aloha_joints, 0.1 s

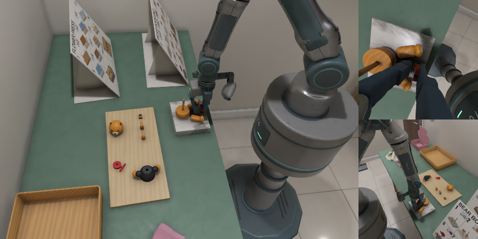R joints 13 34 135 -2 12 -108, 390 -83 58, -2 0 -100, -99 -13 2, 17. Torso joints 249. Base. Camera 585 723 970, -8 -63 -77, -100 6 5
[0.223, 0.599, 2.352, -0.030, 0.207, -1.891, 0.19, 0.249, 0.000, 0.000, 0.000]

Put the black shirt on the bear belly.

[0.223, 0.568, 2.359, -0.027, 0.231, -1.893, 0.19, 0.249, 0.000, 0.000, 0.000]
